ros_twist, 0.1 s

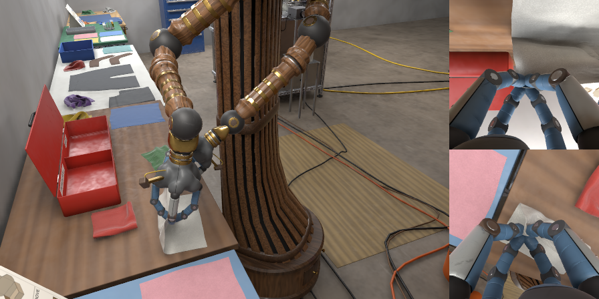R -30 -759 963, -13 -20 -97, -48 87 -11, 3, tips 0 -12 176, 11 3 174, -1 11 175, -10 -1 173. L -164 -592 960, -56 -63 -53, 78 -19 -60, 3, tips 0 12 175, 10 2 174, -2 -10 174, -12 1 175. Base. Camera 443 -1317 1599, -41 76 -51, 89 45 -3

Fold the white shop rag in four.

right_twist: {linear: {x: 0.041, y: 0.037, z: -0.044}, angular: {x: -0.10, y: 0.04, z: -0.01}}
right_gripper: {position: 0.000}
right_thumb: {thumb_x: 0.000, thumb_y: 0.000, thumb_z: 0.000}
right_index: {index_x: 0.000, index_y: 0.000, index_z: 0.000}
right_middle: {middle_x: 0.000, middle_y: 0.000, middle_z: 0.000}
right_ring: {ring_x: 0.000, ring_y: 0.000, ring_z: 0.000}
left_twist: {linear: {x: 0.041, y: 0.039, z: -0.044}, angular: {x: 0.00, y: 0.00, z: -0.04}}
left_gripper: {position: 0.000}
left_thumb: {thumb_x: 0.000, thumb_y: 0.000, thumb_z: 0.000}
left_index: {index_x: 0.000, index_y: 0.000, index_z: 0.000}
left_middle: {middle_x: 0.000, middle_y: 0.000, middle_z: 0.000}
left_ring: {ring_x: 0.000, ring_y: 0.000, ring_z: 0.000}
cmd_vel: {linear: {x: 0.000, y: 0.000}, angular: {z: 0.00}}
